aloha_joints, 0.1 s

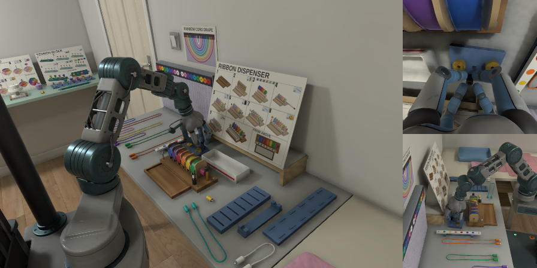R joints -74 36 34 92 16 41 -31, 526 394 36, 28 -5 -96, 53 84 11, 23, tips 0 -21 157, 20 0 157, 0 22 157, -21 0 157. Torso joints 497. Base. Camera 157 -544 605, 33 82 -46, 91 -41 -9
[-1.300, 0.636, 0.597, 1.605, 0.283, 0.724, -0.542, 0.15, 0.000, -0.021, 0.157, 0.020, 0.000, 0.157, 0.000, 0.022, 0.157, -0.021, 0.000, 0.157, 0.497, 0.000, 0.000, 0.000]

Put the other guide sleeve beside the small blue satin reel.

[-1.300, 0.637, 0.601, 1.606, 0.283, 0.722, -0.540, 0.15, 0.000, -0.020, 0.158, 0.020, 0.000, 0.158, 0.000, 0.020, 0.157, -0.019, 0.000, 0.157, 0.497, 0.000, 0.000, 0.000]
